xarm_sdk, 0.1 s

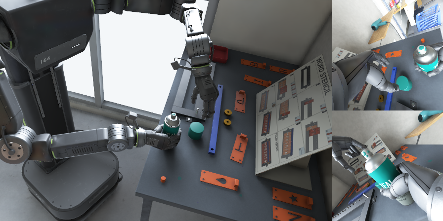R 520 131 62, 4 99 -15, 100 -4 0, 20, tips 13 22 103, 18 57 104, 4 53 104, -10 60 102, -23 69 91. L 562 194 148, 1 0 -100, -92 39 -1, 61, tips 13 -2 105, 20 -75 106, 5 -76 106, -8 -34 55, -18 -33 50. Base. Camera 797 -401 776, -36 59 -73, 77 62 12
right.set_servo_cartesian([520.1, 131.3, 61.7, -179.8, -81.2, 87.7])
right.set_gripper_position(214)
right.move_thumb(12.7, 22.2, 102.5)
right.move_index(18.4, 56.9, 103.7)
right.move_middle(3.9, 53.3, 104.1)
right.move_ring(-10.5, 59.6, 101.6)
right.move_little(-22.8, 69.4, 91.2)
left.set_servo_cartesian([561.8, 193.7, 148.4, -179.6, 0.1, -113.2])
left.set_gripper_position(641)
left.move_thumb(12.7, -2.5, 104.6)
left.move_index(19.8, -75.4, 105.5)
left.move_middle(4.7, -76.4, 105.7)
left.move_ring(-8.0, -34.1, 55.1)
left.move_little(-17.8, -33.0, 50.1)
base.move(0.0, 0.0, 0.0)

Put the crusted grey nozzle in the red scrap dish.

right.set_servo_cartesian([520.0, 130.7, 59.8, -180.3, -81.1, 88.2])
right.set_gripper_position(56)
right.move_thumb(11.4, 50.0, 93.1)
right.move_index(17.5, 41.9, 99.7)
right.move_middle(3.9, 49.3, 102.1)
right.move_ring(-10.2, 54.9, 100.6)
right.move_little(-23.6, 66.6, 91.3)
left.set_servo_cartesian([540.8, 149.3, 192.6, -180.1, 0.3, -116.2])
left.set_gripper_position(638)
left.move_thumb(12.8, -2.3, 104.6)
left.move_index(19.7, -75.2, 105.5)
left.move_middle(4.7, -76.3, 105.7)
left.move_little(-17.4, -32.9, 49.6)
base.move(0.0, 0.1, 0.0)
